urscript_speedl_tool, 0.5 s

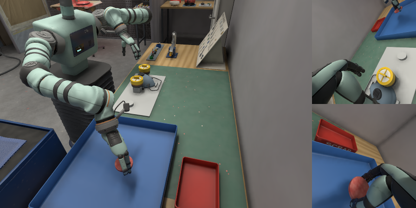R -115 478 322, 0 100 0, 47 0 -88, 51, tips 12 10 105, 18 75 108, 4 72 105. L -143 369 875, 0 100 0, -82 0 57, 76, tips 13 5 105, 18 -84 105, 3 -84 105. Base. Camera 1410, -2 62 78, 100 3 0

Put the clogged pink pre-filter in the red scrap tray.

speedl(in_tool([-0.002, 0.006, 0.006, 0.00, 0.00, 0.00]), a=5) # right
rq_move(139) # right
set_thumb([0.000, 0.000, 0.000]) # right
set_index([0.000, 0.000, 0.000]) # right
set_middle([0.000, 0.000, 0.000]) # right
speedl(in_tool([0.006, -0.005, 0.002, 0.00, 0.00, 0.00]), a=5) # left
rq_move(14) # left
set_thumb([0.000, 0.000, 0.000]) # left
set_index([0.000, 0.000, 0.000]) # left
set_middle([0.000, 0.000, 0.000]) # left
set_base([0.106, -0.177, 0.349])
